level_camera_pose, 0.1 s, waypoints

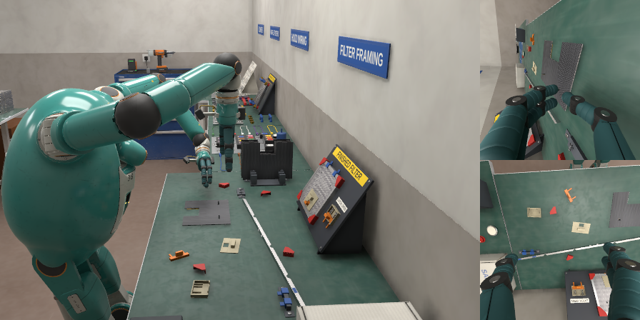R -33 354 1141, 0 100 0, -6 0 100, 126, tips 0 -75 146, 12 74 147, -12 74 147. L -132 616 1650, 14 50 -86, -15 87 48, 6, tips 0 12 145, 12 -11 147, -12 -11 146. Base. Camera 676, 0 30 95, 100 0 0
R492589535500600500494500600126t500500500i500500500m500500500 L467654663514550414485587548006t500500500i500500500m500500500 B500500500

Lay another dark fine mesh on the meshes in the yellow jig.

L470651669532530410467592520005
